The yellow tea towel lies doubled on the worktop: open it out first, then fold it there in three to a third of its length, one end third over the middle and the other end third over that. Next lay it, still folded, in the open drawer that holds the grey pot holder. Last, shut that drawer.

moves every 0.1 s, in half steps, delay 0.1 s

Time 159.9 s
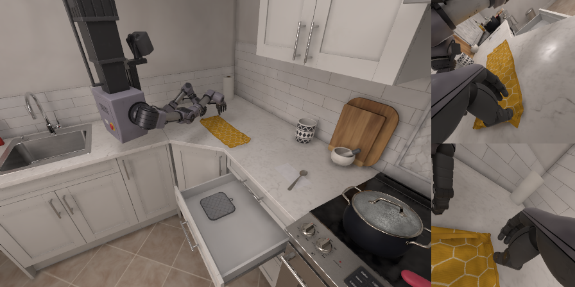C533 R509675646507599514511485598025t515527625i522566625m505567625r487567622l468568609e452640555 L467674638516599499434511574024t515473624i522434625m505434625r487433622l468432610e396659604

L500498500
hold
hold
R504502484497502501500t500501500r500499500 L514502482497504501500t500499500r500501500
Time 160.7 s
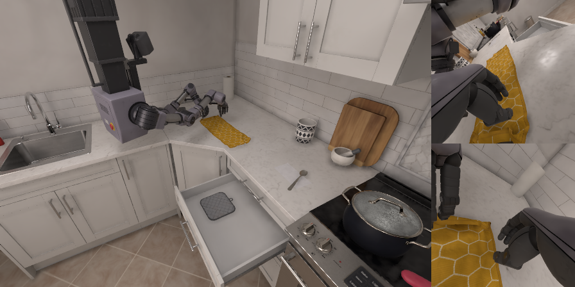C533 R512676637505600508515492599024t515528625i522566625m505566625r488566622l468567609e453643553 L473675629514599492438515577023t515472624i522434625m505434625r488434622l468433610e399657601

R520508438493510505500m500499500r500499500 L554506433487516504500t501492498i500503499m500502499r500501500
R519508440493510505500t500503499 L551508434487516504500t500501500i500499500m500501500
R517506444493508505500t499500500 L552508437487514504500t500499500i500500501m500501500
R515506454493506505500 L541504449489510504500t500495499i500502500m500501500
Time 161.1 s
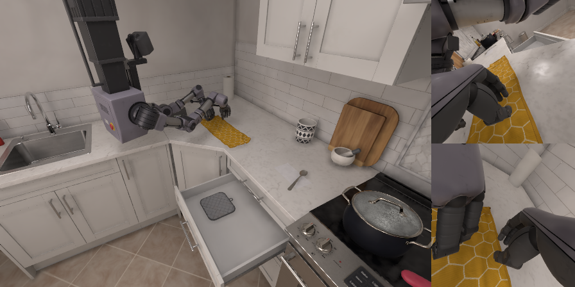C533 R515678624502600503522497598021t515530624i522565625m505565625r488565622l468567609e454651548 L484677615509598481447521582019t515469623i522435625m505436625r488435622l468433610e407648597

R510504471494504504500t500499500 L528502467495508502500t501490498i500505499m500503499
R505502487 L512502486t500504501i500500501m500499500
Li500498501
L500500500
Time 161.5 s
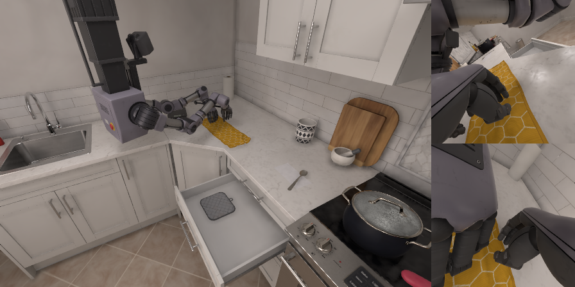C533 R517678619500600500524500597022t515529624i522565625m505565625r488565622l468567609e455654545 L489677609506597477451523584015t516466623i522436626m505436625r488435622l468433610e411640597

hold
B500501500
B503509502
B508523506
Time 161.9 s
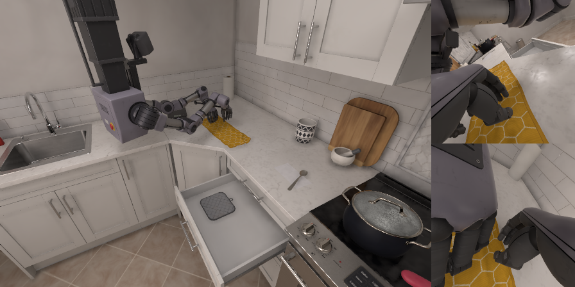C533 R517678619500600499524501597022t515529624i522565625m505565625r488565622l468567609e455653546 L489677609507597477450523584021t515471624i522435626m505435625r488435622l468433610e411640598

B512537510
B514545513
R496500503 B514544512
L500500500498500499500 B511532508
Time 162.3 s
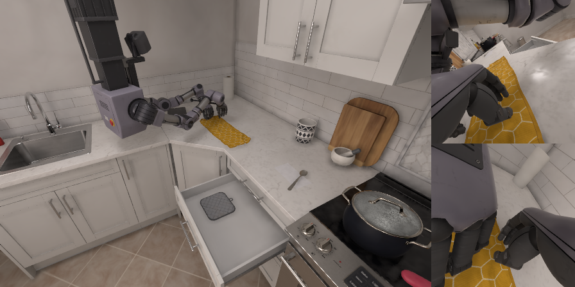C533 R505678641500600500521500598022t515529624i522565625m505565625r488565622l468567609e446654565 L477677630507597478447523582021t515471624i522435626m505435625r488435622l468433610e400640614

B506515504
hold
hold
hold
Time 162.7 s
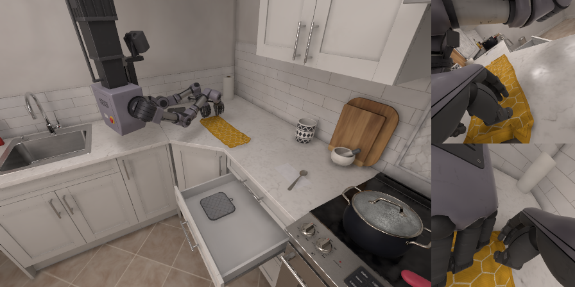C533 R503678644501600499520501598022t515529624i522565625m505565625r488565622l468567609e444654569 L476677634508597477447524581021t515471624i522435626m505435625r488435622l468433610e398640619

hold
hold
hold
R505512503500504500500 L501514498500498500500
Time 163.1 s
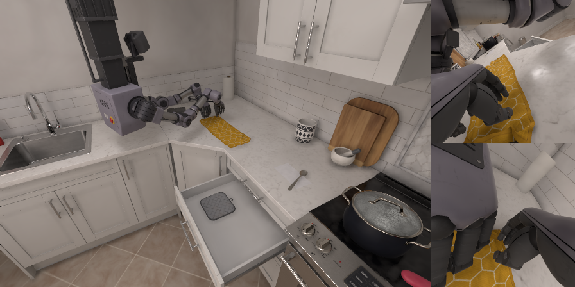C533 R503678645500600500520500598022t515529624i522565625m505565625r488565622l468567609e444654569 L475677634508597477447524581021t515471624i522435626m505435625r488435622l468433610e398640619

R510526507500508500500 L504528497500494500500
R509534509500508500500 L504538497500490500500
R505534512500506500500 L499536502502488501500
R497526519 L494528512505490503500
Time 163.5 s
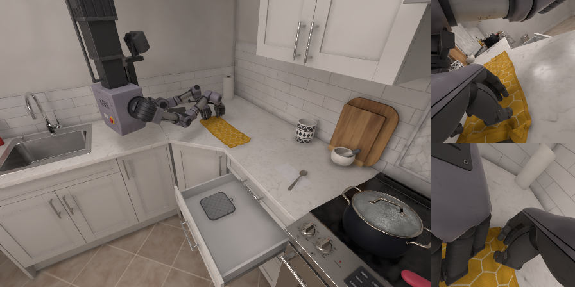C533 R504683646500600500524500597022t515529624i522565625m505565625r488565622l468567609e444654569 L476683634509597477443524579021t515471624i522435626m505435625r488435622l468433610e397643618

R490516529 L489518521512496504500
R485506535 L486508529518502505500
R484502537 L482504531521504506500
R480500539503500499500 L481502533521504508500
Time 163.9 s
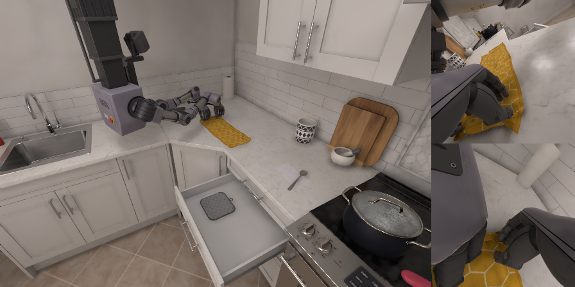C533 R502686652500600499525501597022t515529624i522565625m505565625r488565622l468567609e443651571 L473686639507599487441515579021t515471624i522435626m505435625r488435622l468433610e396646617

R482498540 L483502534517504506500
R482500540505500498500 L482500536512502506500
R482500540507500499500 L480498535509502505500
R482498536507500499500 L479496532504500505500
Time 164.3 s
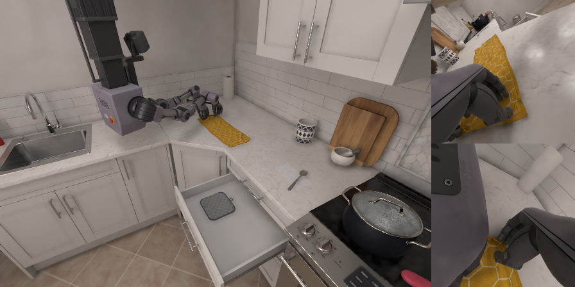C533 R499686660501600502525498597022t515529624i522565625m505565625r488565622l468567609e442646575 L469686646502600498442503581021t515471624i522435626m505435625r488435622l468433610e396644618

R486490531505500498500 L481490529504500505500
R495474520 L485474517
R505462507 L488462501500500500500
R517460484497500501500 L497462476495500497500
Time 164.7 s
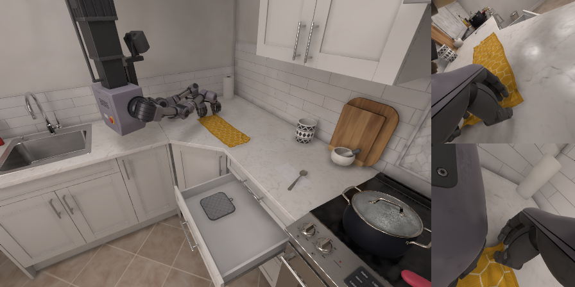C533 R497683666502600505525495597022t515529624i522565625m505565625r488565622l468567609e441642578 L466683651500600500442500582021t515471624i522435626m505435625r488435622l468433610e396643620

R525466468492500503500 L503466459493500496500
R524474465492500503500 L506476458493500496500
R518480473495500502500 L505484469495500497500
R509492487 L503492486
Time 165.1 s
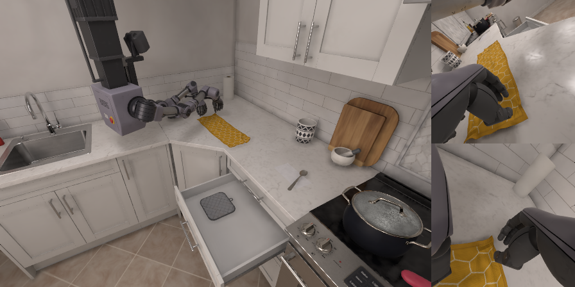C533 R501676660500600501525499597022t515529624i522565625m505565625r488565622l468567609e444640577 L466676644503600496442505581021t515471624i522435626m505435625r488435622l468433610e396647617

R502498496 L500498496
hold
hold
R492512507498506499500 L498510504502500501500
R485524512498514499500m500501500r500501500 L494522508505500503500r500499500
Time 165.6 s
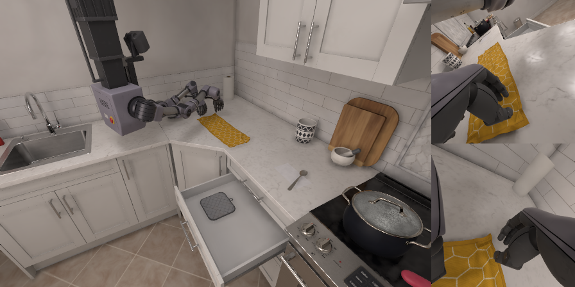C533 R502676659500600500525500597022t515529624i522565625m505565625r488565622l468567609e445640576 L466676642503600495442506581021t515471624i522435626m505435625r488435622l468433610e396648615

R478532516500518500500 L490532511507500504500
R482536513500518500500 L492536507505502503500
R489536508 L497534505504502502500
R495532504500504500500 L498532504
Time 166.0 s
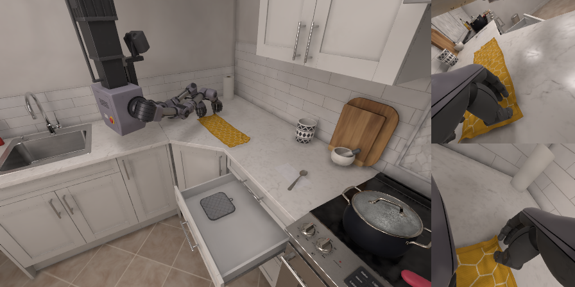C533 R498681662500600500536500593022t515529624i522565625m505566625r488566622l468567609e440642578 L465682644501600499442501582021t515471624i522435626m505435625r488434622l468433610e395649615

R499524502 L500524500
R500516500 L500516500
L500506500
L500502500
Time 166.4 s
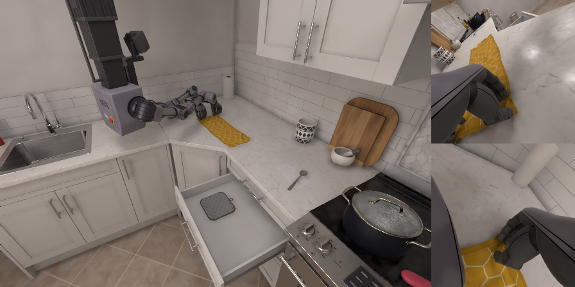C533 R498687662500600500538500593022t515529624i522565625m505566625r488566622l468567609e440643577 L465687645501600500443501582021t515472624i522435626m505435625r488434622l468433610e395650615

R500500500
hold
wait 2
R500502500
R500504500 L500504500
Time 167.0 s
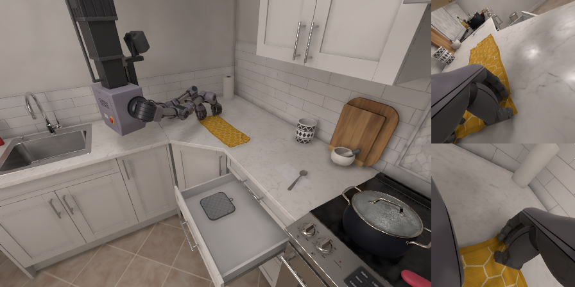C533 R498687663500600500538500593022t515529624i522565625m505566625r488566622l468567609e440643577 L465687645501600500443501582021t515472624i522435626m505435625r488434622l468433610e395651615

R500506500 L500506500
R500506500 L500508500
R500506500 Li500499500
R499508497
